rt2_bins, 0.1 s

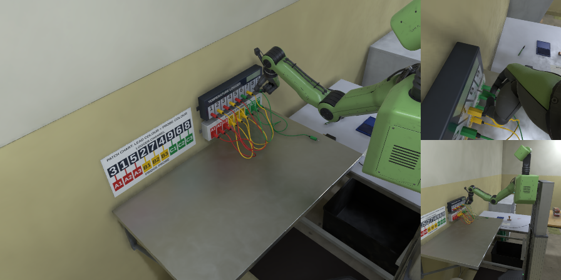R 659 -342 180, 49 31 -82, -23 -86 -46, 1, tips 19 36 106, 19 57 108, 7 46 62, -11 43 55. Base. Camera 25 794 1030, 48 -59 -65, -81 -57 -8

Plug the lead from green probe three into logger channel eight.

0 129 128 128 128 128 128 255 128 128 128 128 128 128 128 128 128 128 128 128 128 128 128
